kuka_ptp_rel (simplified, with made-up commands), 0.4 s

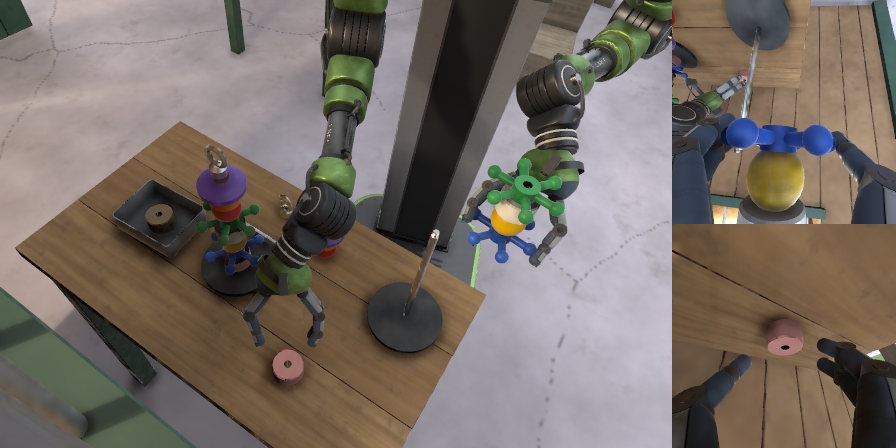R joints -8 6 74 -45 -48 -68, 630 -181 71, 54 21 -82, -36 93 0, 72, tips 0 -45 145, 12 44 147, -12 44 146. L joints -30 -29 129 -53 -61 -53, 450 111 268, 75 -34 -56, 41 91 0, 100, tips 0 58 146, 12 -60 147, -12 -58 147. Torso joints 756. Base. Camera 945 -41 880, -57 -13 -81, -29 96 5

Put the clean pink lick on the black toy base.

R: PTP_REL {A1 -0.55, A2 6.10, A3 -13.97, A4 -6.61, A5 4.62, A6 9.35}
R: GRIP(75.6)
L: PTP_REL {A1 -0.17, A2 -0.14, A3 0.11, A4 -0.14, A5 -0.09, A6 0.17}
L: GRIP(85.4)
